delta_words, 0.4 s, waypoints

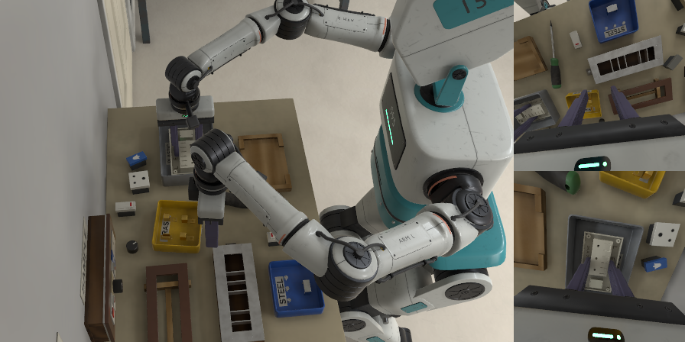R -105 1220 964, 0 100 0, -99 0 -13, 42. L -30 1112 673, 0 100 0, -2 0 -100, 56. Base. Camera 1243, 4 80 59, 100 -5 0

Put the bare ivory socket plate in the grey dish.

R up 1 open 15 L right 0 tipaway 0 B500500500
